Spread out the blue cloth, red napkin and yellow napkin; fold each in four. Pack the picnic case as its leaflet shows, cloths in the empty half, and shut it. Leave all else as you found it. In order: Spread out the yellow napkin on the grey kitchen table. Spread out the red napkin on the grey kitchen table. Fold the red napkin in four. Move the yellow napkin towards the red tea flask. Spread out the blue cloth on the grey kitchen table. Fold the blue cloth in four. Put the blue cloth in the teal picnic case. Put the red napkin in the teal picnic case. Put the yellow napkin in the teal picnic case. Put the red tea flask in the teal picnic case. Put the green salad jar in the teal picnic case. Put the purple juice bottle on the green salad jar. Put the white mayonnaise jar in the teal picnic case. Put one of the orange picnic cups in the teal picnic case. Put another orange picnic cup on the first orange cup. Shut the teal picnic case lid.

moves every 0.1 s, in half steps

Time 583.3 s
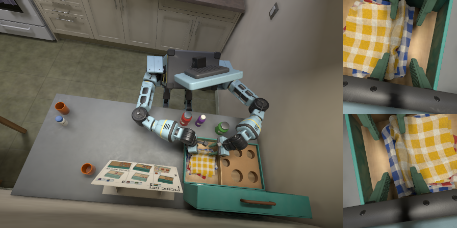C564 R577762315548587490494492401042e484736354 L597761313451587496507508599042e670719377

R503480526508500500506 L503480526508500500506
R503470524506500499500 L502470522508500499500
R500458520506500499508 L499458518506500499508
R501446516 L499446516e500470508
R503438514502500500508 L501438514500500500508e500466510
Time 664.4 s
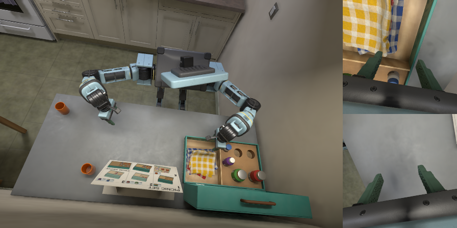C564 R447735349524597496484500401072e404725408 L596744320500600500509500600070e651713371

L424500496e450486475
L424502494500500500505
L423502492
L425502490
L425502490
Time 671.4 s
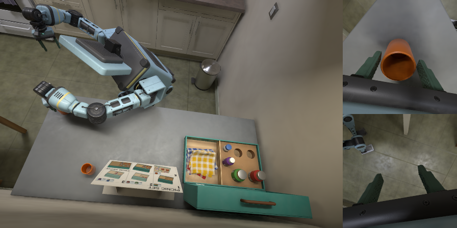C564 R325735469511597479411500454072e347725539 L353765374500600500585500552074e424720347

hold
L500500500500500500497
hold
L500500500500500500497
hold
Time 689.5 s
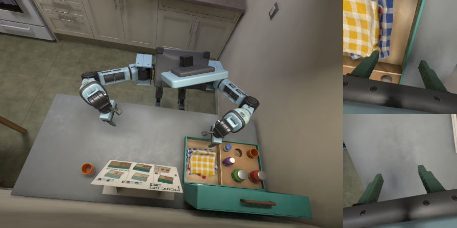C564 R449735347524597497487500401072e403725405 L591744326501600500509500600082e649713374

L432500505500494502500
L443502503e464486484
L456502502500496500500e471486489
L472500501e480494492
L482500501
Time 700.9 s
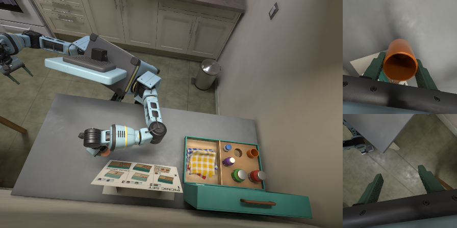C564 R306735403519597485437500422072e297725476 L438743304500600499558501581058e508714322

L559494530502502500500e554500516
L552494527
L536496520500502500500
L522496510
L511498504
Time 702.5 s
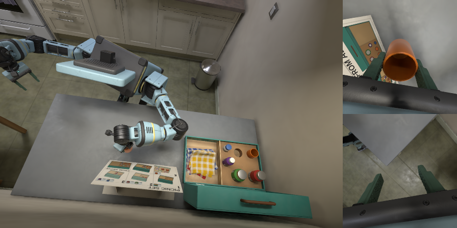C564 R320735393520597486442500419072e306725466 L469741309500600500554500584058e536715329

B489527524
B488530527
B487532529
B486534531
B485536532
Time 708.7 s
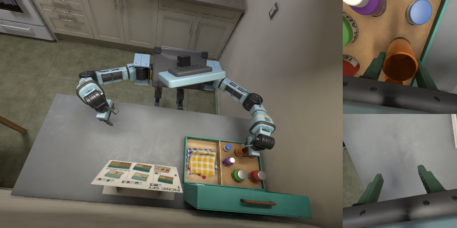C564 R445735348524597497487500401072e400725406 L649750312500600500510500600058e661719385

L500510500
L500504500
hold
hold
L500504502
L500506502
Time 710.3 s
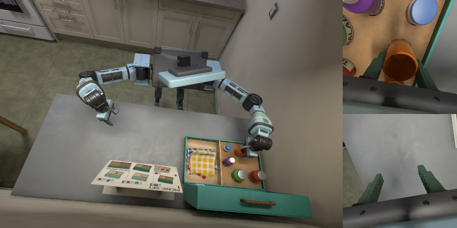C564 R445735348524597497487500401072e400725406 L649755312500600500510500600058e662721385

L498510500
L500514500
L502514500
L500514500
L500514500
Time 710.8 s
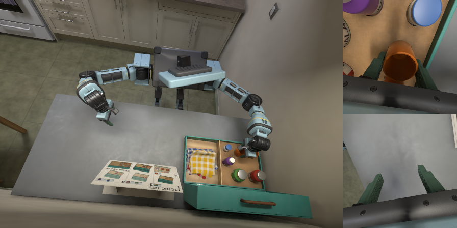C564 R445735348524597497487500401072e400725406 L649758312500600500510500600058e663723386

L500514500
L500514500
L500512500
L500512502
hold
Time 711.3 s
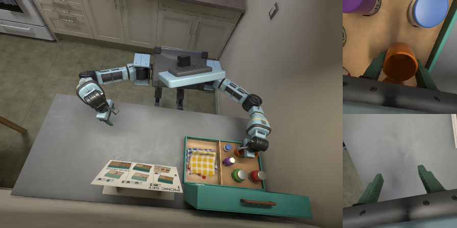C564 R445735348524597497487500401072e400725406 L649762312500600500510500600058e664724386

hold
L500500498
hold
L500500500500502500512
hold
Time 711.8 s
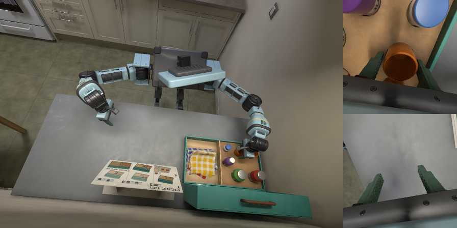C564 R445735348524597497487500401072e400725406 L649762312500600500511500599070e664724386

hold
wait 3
L500492500
L500484500
L500468500
L500452500
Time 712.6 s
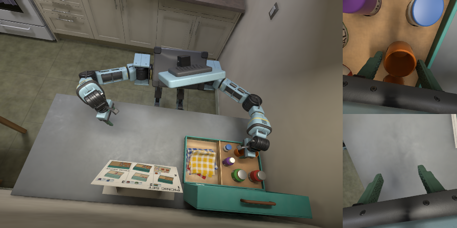C564 R445735348524597497487500401072e400725406 L649758312500600500511500599070e663723386

L500438500
L498434502498500500500
L493434505492498501500
L487438509486498501495e510472519
L481442510478498502500
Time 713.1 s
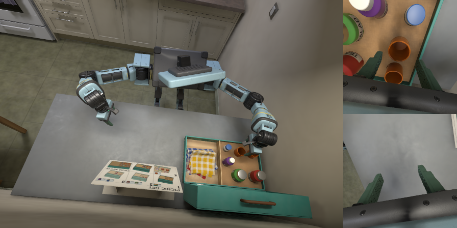C564 R445735348524597497487500401072e400725406 L648741313500600494510506599069e662716387

L474446511472498503492
L472448513470496504500
L472446511470498504496
L474446511471500506500
L475448509471502508496
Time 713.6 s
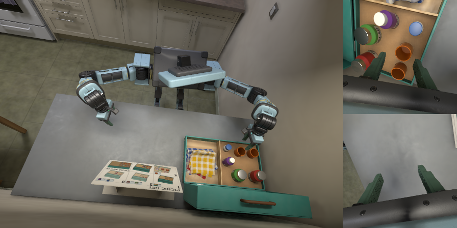C564 R444735348524597497487500401072e400725406 L641727317497595468507532594057e669714396

L477448506471504510500
L477448506472504511496
L475448507472506511500
L477448506474506511497
L479454506475504509500
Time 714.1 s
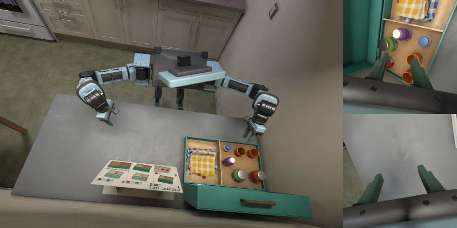C564 R445735348524597497487500401072e400725406 L635713319486582445507556582046e673715402

L483460505477504508500
L487470505483502507500
L492482501491502504500
hold
L498498500
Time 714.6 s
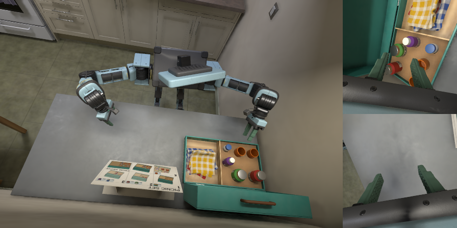C564 R445735348524597497487500401072e400725406 L632706320482574435505567574046e675715405

hold
L500500500
B501499499
B506495494
B516487484
B527478473
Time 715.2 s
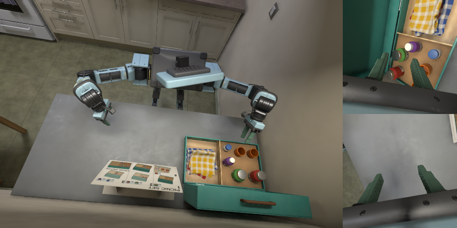C564 R438735347523597496483500401072e396725406 L624706313479573435508567574046e671715399

B535472466
B537470464
B534472466
B527478473
B517486483
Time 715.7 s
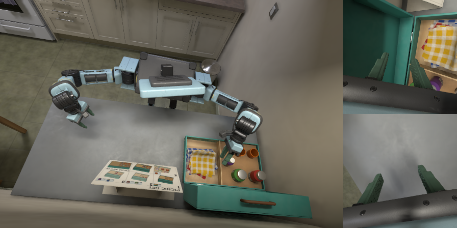C564 R410736342523597494472500404072e376725406 L590706286472574439517567573046e647715366

hold
hold
hold
hold
hold
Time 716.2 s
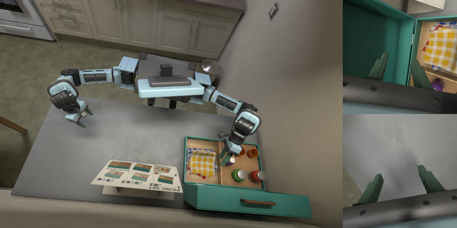C564 R409735342523597493472500404072e374725406 L590706286472574439517567573046e645715364

hold
hold
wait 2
L504494497498500500500
L511486494496500503497
L520474488493498503500
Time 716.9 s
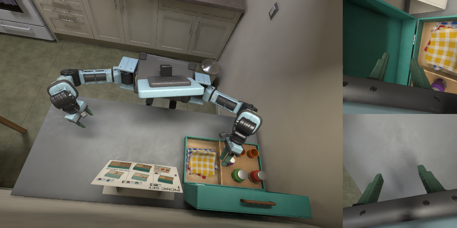C564 R409735342523597493472500404072e374725406 L591704285471572437516568571043e645715364

L528464485487496505500
L533454482485496507500
L539450478485496507497
L538450476483496507500
L538450476483496507500
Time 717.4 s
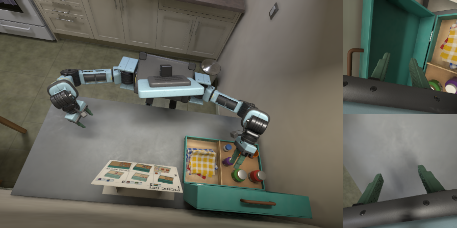C564 R409735342523597493472500404072e374725406 L601692280469561427509578561040e646714365

L538450476483496507500
L538452474483496507497
L539458470485498505500
L538464464487502505500
L539470458487504505500
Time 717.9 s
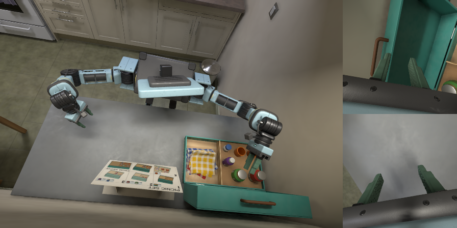C564 R409735342523597493472500404072e374725406 L611680272466549419504586550037e645713364

L540474456487504505500
L540478456487504505500
L538478456488504502497
L535480457488504502500
L531480461488504502500
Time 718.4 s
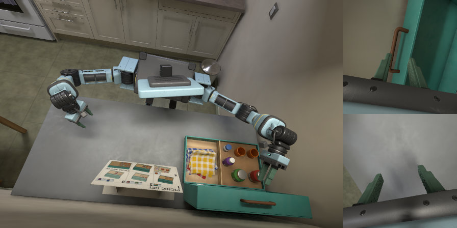C564 R409735342523597493472500404072e374725406 L621674260461538416503592540034e640711359

L525486471492504501500
L515490483496502501500
hold
hold
hold
hold
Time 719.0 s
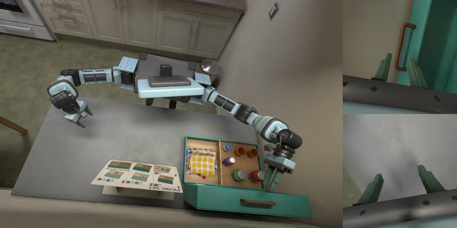C564 R409735342523597493472500404072e374725406 L624673257460536416503593538034e637709356

hold
hold
hold
L502500500
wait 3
L497502494
L491504485
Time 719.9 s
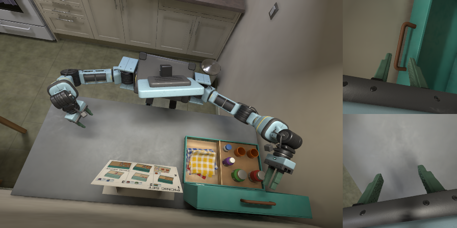C564 R409735342523597493472500404072e374725406 L624673256460536416503593538034e636708356

L487508474
L483510466
L481512465
L481514465
L483514465
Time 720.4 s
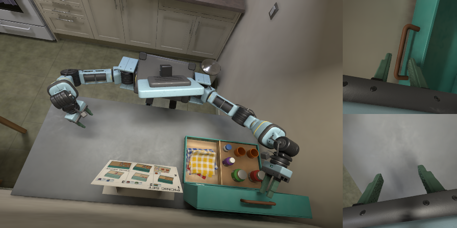C564 R409735342523597493472500404072e374725406 L619675248460536416503593538034e631707351

L483514465
L483514465
L483514465
L487512472
L492508481
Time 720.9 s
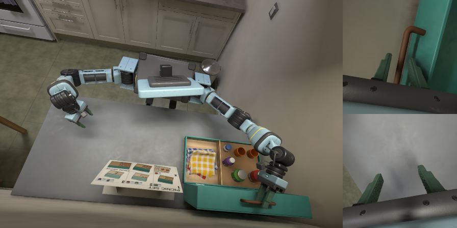C564 R409735342523597493472500404072e374725406 L615679239460536416503592538034e623706346

hold
L500500498
L500500500
hold
L500500500500500500494
L500502500
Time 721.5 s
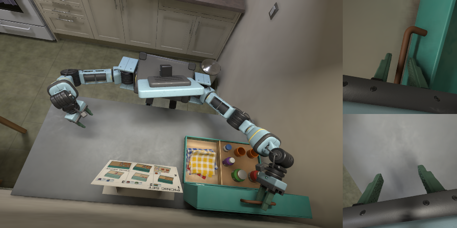C564 R409735342523597493472500404072e374725406 L614679238460536416503593538034e622705345

L500502502500500500494
L500502502500500500494
hold
L500500498500500500494
hold
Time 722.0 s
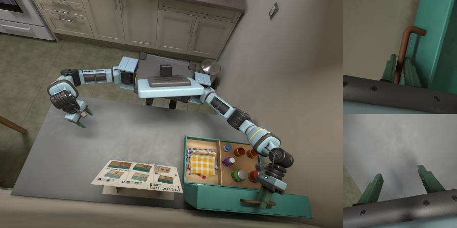C564 R409735342523597493472500404072e374725406 L615680238460536416503593538016e623706345

L500500500500500500494
hold
L500496500498500500496
hold
hold
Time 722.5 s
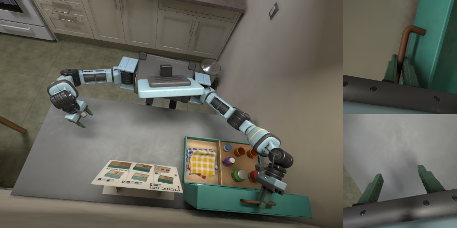C564 R409735342523597493472500404072e374725406 L614680238460536416503593538012e623706345

hold
hold
L500496508500500500500
L501494518
L501492528502500500500
L500492533
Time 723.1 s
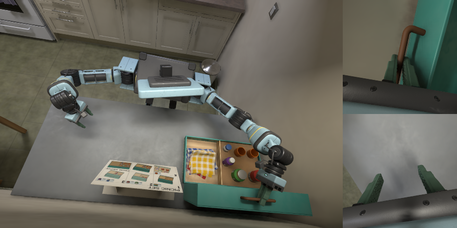C564 R409735342523597493472500404072e374725406 L615680242460536416503592538012e626708347

L500492535502500502500e533504526
L501494536e533504522
L502494540504502501500e526508521
L502494542e529508523
L502496544504500501500
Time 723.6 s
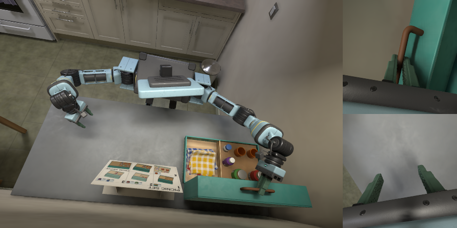C564 R409735342523597493472500404072e374725406 L616679251460538417503591541012e634710353

L501496547
L501496547504500499500
L500498545
L502500544502502502500
L502500544504502501500
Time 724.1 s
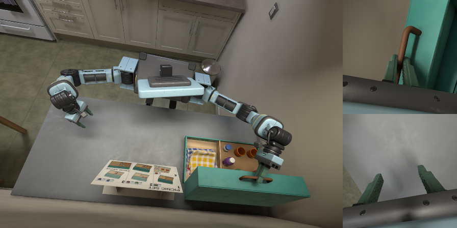C564 R409735342523597493472500404072e374725406 L616679263460541418503590543012e642713360

L502502540
L501502538502500500500
L500504535502500500500
L500504533504500499500
L499504527
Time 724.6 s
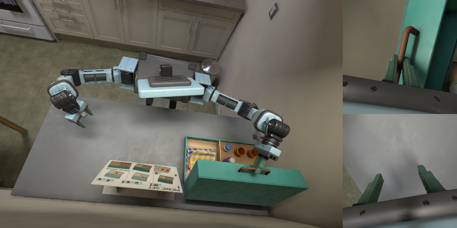C564 R409735342523597493472500404072e374725406 L617680272460543419503589546012e647715366

L500502522
hold
L499500506
hold
hold
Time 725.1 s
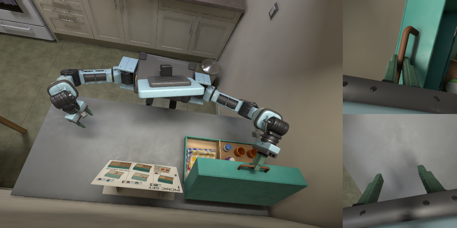C564 R409735342523597493472500404072e374725406 L617681274460543419503589546012e648716368

L498502511502500502500
L500504520
L499506529
L500508531504502499500
L500510535
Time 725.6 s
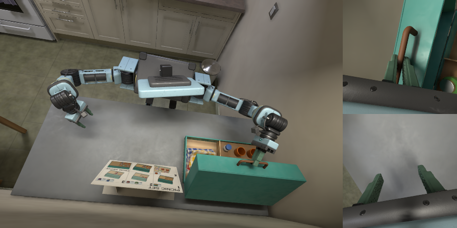C564 R409735342523597493472500404072e374725406 L618682280460545420504588548012e651718371

L501512536504500501500
L501514538
L502516540504500499500
L500518543504502501500
L500520543506502501500
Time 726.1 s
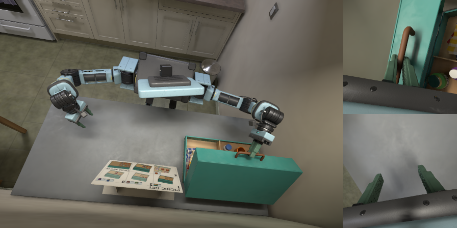C564 R409735342523597493472500404072e374725406 L618687291460547421503587550012e655721379

L500522543
L500524545504500499500
L501528547506500499500
L501530547506500499500
L501532547506500499500
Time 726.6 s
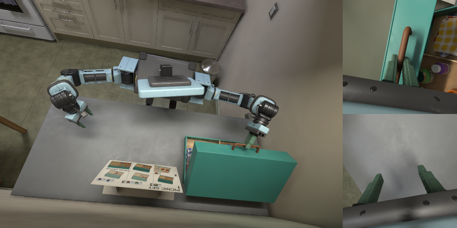C564 R409735342523597493472500404072e374725406 L619694304461550423504585553012e659726389

L502534544
L502536544504502499500
L502538544506500499500
L502540542506500499500e509522545
L502540540506500499500
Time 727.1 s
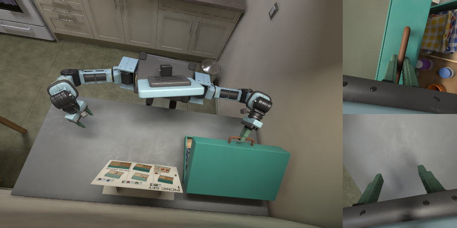C564 R409735342523597493472500404072e374725406 L620704315460553425504582556012e662731403

L501542538
L501544538506500499500
L501544536506502499500
L500542535506502499500
L500544533
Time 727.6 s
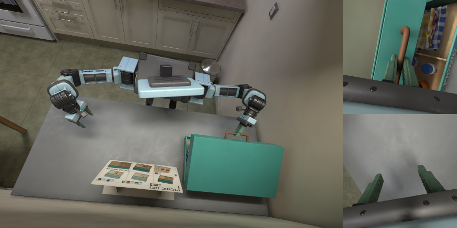C564 R409735342523597493472500404072e374725406 L621716325460556428504580560012e662736417

L502542530504500499500e496522542
L501542526504500499500e495520538
L501540524504500499500e493516536
Re498502498 L500540522504500499500e492516534
L500538520504500499500
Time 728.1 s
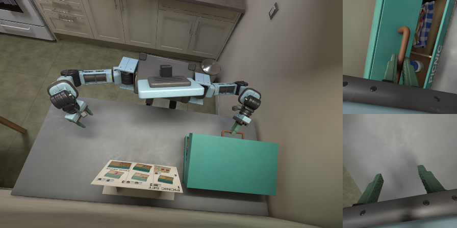C564 R409735342523597493472500404072e374725406 L621727331461558429504578562012e660742428

L501536518504500499500
L501534516
L501532514504500499500
L500530512
L500526510
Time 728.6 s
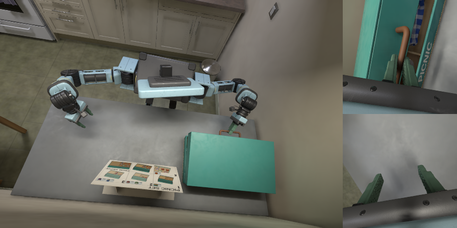C564 R409735342523597493472500404072e374725406 L621736335461560431504576564012e658745436

L500522508502502500500
L499512506
L498504502
L500500500502500498500
hold
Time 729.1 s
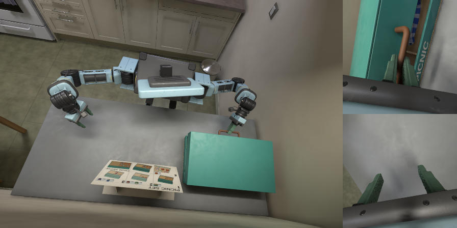C564 R409735342523597493472500404072e374725406 L621739336461561432504576565012e657745438

hold
L500504502
L501508504e497508505
L499514504e496512503
L499516506e495508507
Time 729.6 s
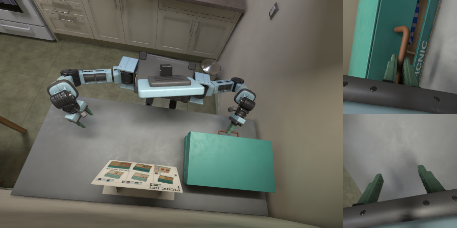C564 R409735342523597493472500404072e374725406 L621741337461561432504576565012e656747439

Re500500500 L499520506502500498500
L499518506504500497500
L499522506
L499524506502502500500
L499522506502502500500
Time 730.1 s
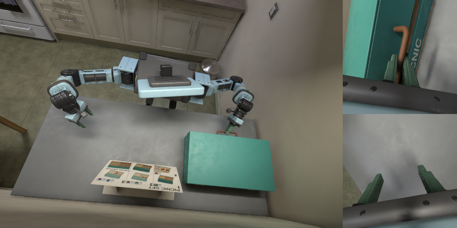C564 R409735342523597493472500404072e374725406 L622747338461563433504574567012e655747443

L499522506e495512505
L499520504e495510505
L499516504502500498500
L501514504
L498514502
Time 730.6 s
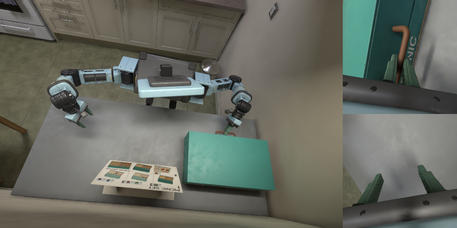C564 R409735342523597493472500404072e374725406 L622752339461564433504574568012e653749445

L500506502
L500502500502502500500
hold
L500498500
hold
L500500500
L500504502
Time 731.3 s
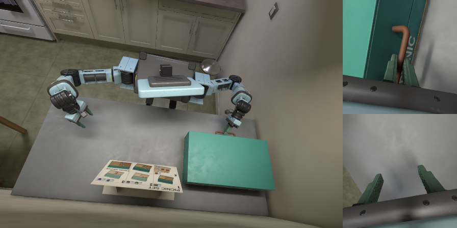C564 R409735342523597493472500404072e374725406 L622753339461564434504573568012e653749445

hold
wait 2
L500502500
L500504502
hold
hold
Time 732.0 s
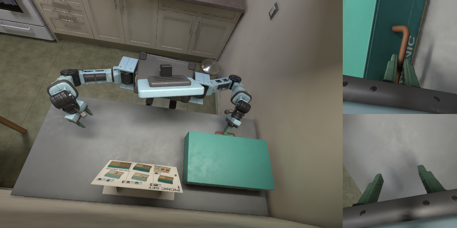C564 R409735342523597493472500404072e374725406 L622754339461564434504573568012e653749446

L500504502502500498510
L500502502502500498516
hold
L498500502
hold
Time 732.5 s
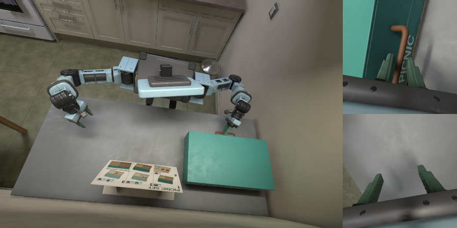C564 R409735342523597493472500404072e374725406 L622754339461564434505573568028e653749446

L500500502
L503496506
L508488511
L512480520
L515474528498500502507
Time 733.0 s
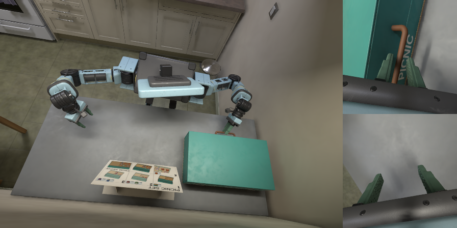C564 R409735342523597493472500404072e374725406 L623752342461564434505573568028e652749447

L518470531e489512516
L520470533500500500517e491510508
L520470533
L518470533500500500513
L518470533
